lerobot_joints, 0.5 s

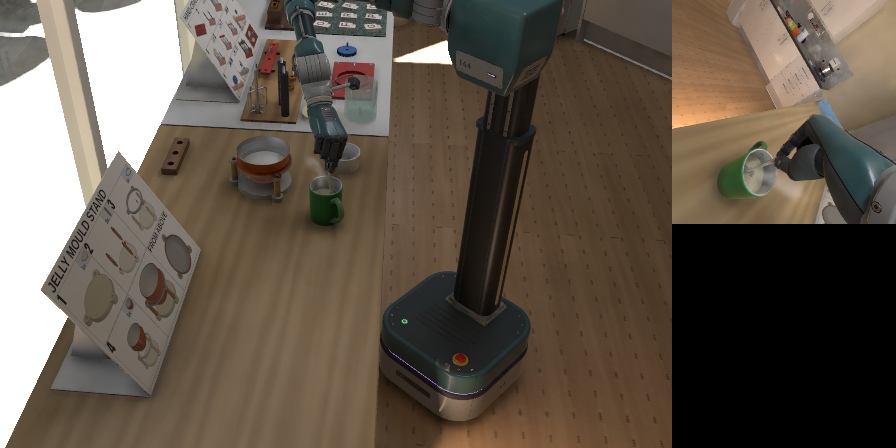R joints 94 67 -111 121 89 -27 -26, 469 -113 152, 24 9 -97, 30 94 16, 0, tips 15 41 124, 16 53 126, 6 45 62, -10 43 56, -22 42 51. Torso joints 763. Base. Camera 1513 922 1168, -56 -54 -63, -70 71 2
{"j1.pos": 93.9, "j2.pos": 67.1, "j3.pos": -111.0, "j4.pos": 121.4, "j5.pos": 89.2, "j6.pos": -27.2, "j7.pos": -25.6, "grip.pos": 0, "thumb_x.pos": 15.3, "thumb_y.pos": 41.5, "thumb_z.pos": 124.5, "index_x.pos": 16.4, "index_y.pos": 52.8, "index_z.pos": 125.9, "middle_x.pos": 6.3, "middle_y.pos": 44.7, "middle_z.pos": 62.4, "ring_x.pos": -9.9, "ring_y.pos": 43.1, "ring_z.pos": 55.8, "little_x.pos": -21.9, "little_y.pos": 42.0, "little_z.pos": 51.2, "t1.pos": 762.9, "forward.pos": 0.0, "left.pos": 0.0, "turn_left.pos": 0.0}

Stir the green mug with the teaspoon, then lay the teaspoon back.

{"j1.pos": 93.8, "j2.pos": 64.9, "j3.pos": -110.5, "j4.pos": 118.4, "j5.pos": 92.0, "j6.pos": -27.2, "j7.pos": -27.7, "grip.pos": 0, "thumb_x.pos": 18.8, "thumb_y.pos": 62.3, "thumb_z.pos": 115.6, "index_x.pos": 21.3, "index_y.pos": 29.3, "index_z.pos": 115.1, "middle_x.pos": 6.3, "middle_y.pos": 44.8, "middle_z.pos": 62.3, "ring_x.pos": -10.0, "ring_y.pos": 43.3, "ring_z.pos": 55.6, "little_x.pos": -21.5, "little_y.pos": 42.0, "little_z.pos": 51.3, "t1.pos": 762.0, "forward.pos": -0.1, "left.pos": -0.1, "turn_left.pos": 0.0}
